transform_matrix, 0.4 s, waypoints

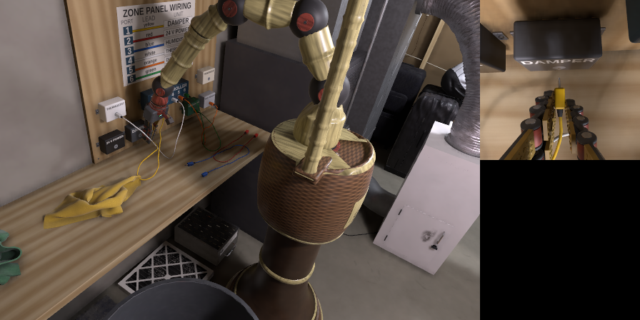R 703 158 953, 32 0 -95, -2 -100 -1, 13. Base. Camera -228 1006 1738, 39 -72 -58, -83 -55 12
matrix: 0.948 -0.016 0.318 0.703 -0.018 -1.000 0.002 0.158 0.318 -0.008 -0.948 0.953; gripper: 0.013
base: 0.000 0.000 0.000

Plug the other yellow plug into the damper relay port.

matrix: 0.948 -0.016 0.318 0.715 -0.018 -1.000 0.002 0.158 0.318 -0.008 -0.948 0.952; gripper: 0.000
